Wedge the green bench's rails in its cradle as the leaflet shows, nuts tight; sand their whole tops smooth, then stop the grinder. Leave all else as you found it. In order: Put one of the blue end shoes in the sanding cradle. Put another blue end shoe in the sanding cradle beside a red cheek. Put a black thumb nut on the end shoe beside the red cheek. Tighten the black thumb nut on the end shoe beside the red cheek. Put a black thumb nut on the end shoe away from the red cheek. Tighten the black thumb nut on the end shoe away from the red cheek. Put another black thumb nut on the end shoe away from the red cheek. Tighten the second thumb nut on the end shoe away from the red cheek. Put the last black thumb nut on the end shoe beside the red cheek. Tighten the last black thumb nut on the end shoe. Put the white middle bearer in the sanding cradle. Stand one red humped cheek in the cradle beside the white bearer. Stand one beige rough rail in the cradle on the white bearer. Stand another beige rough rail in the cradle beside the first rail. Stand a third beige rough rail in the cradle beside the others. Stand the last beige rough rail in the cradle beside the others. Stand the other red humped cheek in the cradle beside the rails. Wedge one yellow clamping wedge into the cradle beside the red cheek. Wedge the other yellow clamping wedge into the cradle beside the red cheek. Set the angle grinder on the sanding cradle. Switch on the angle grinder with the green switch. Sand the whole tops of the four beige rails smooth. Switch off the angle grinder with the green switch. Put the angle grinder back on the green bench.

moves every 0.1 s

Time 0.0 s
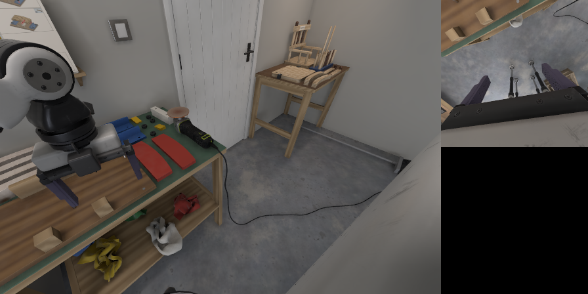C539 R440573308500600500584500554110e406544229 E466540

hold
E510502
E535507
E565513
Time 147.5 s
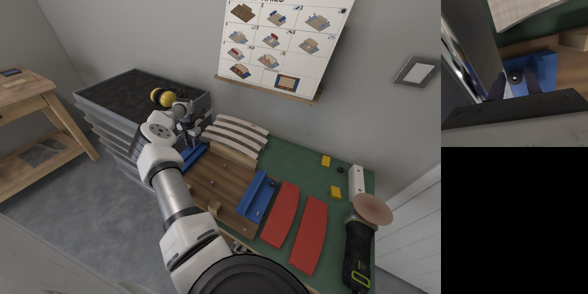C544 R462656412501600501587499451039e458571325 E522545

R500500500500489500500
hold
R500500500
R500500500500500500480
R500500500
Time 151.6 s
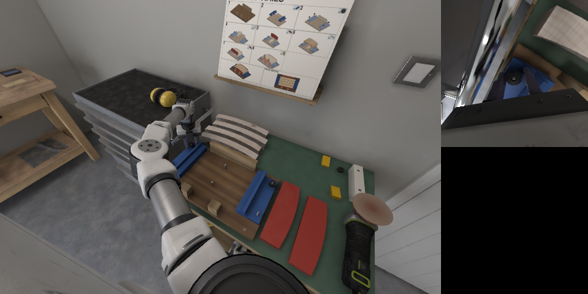C545 R462656412501600501598499521038e454581323 E522545

R500499500500459500500
R500500500500450500500
R500501500500449500500
R500500500500449500500
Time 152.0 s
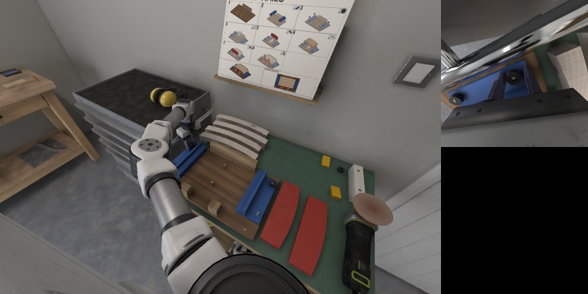C545 R462656412500600501563499578038e454580323 E522545

R500500500500448500500
R500500500500448500500e501495500
R500500500500449500500
R500500500500449500500
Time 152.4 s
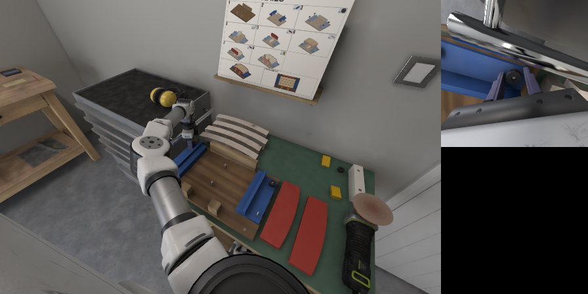C545 R462656412500600500501500600038e455579324 E522545

R500500500500448500500
R500500500500448500500
R500500500500448500500
R500500500501449500500
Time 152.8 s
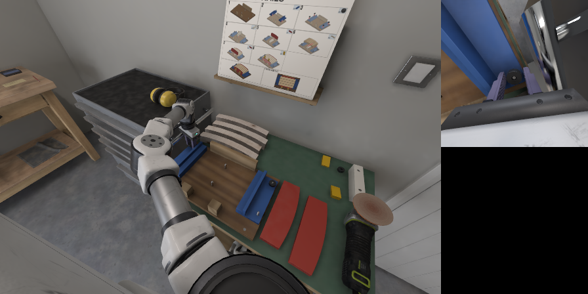C545 R462656412501600500424500565038e455578324 E522545

R501500500501449500500
R500500500500448500500
R500500500500448500500
R500500500500449500500
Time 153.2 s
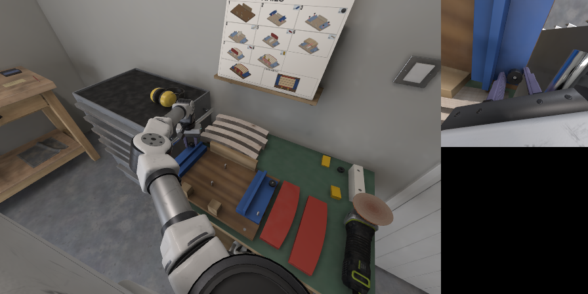C545 R462656412500600501400500493038e455577324 E522545

R500499500500449500500
R500500500500448500500
R500500500500448500500e503494502
R500500500500449500500
